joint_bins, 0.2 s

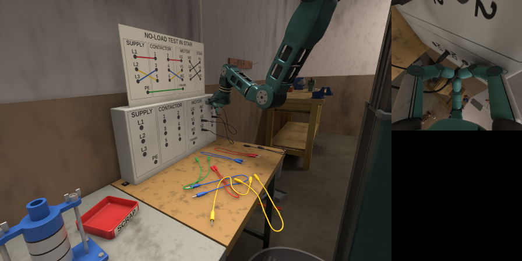R joints 27 20 101 4 -104 25, 547 -262 217, 60 -54 -59, 29 -54 79, 10, tips 0 -15 136, 10 6 136, -12 7 136. Torso joints 743. Base. Camera 45 667 381, 55 -79 -27, -82 -57 -4

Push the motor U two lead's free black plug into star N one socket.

128 128 127 128 129 128 0 128 128 128 128 128 128 128 127 127 128 128 128 128
